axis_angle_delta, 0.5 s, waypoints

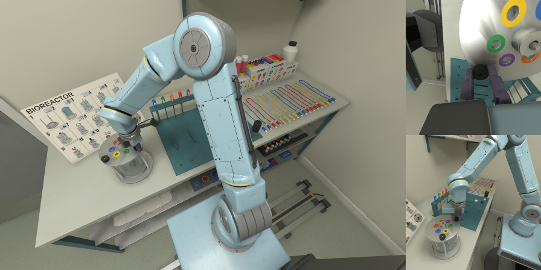R 438 217 192, 0 -1 -100, 91 42 0, 24. Base. Camera 8 151 711, 56 -28 -78, -45 -89 0

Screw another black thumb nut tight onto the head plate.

position: 0.2 1.2 0.0; rotation: 0.00 -0.01 -1.00 62.9; gripper: 0.0
base: 0.0 0.0 0.0
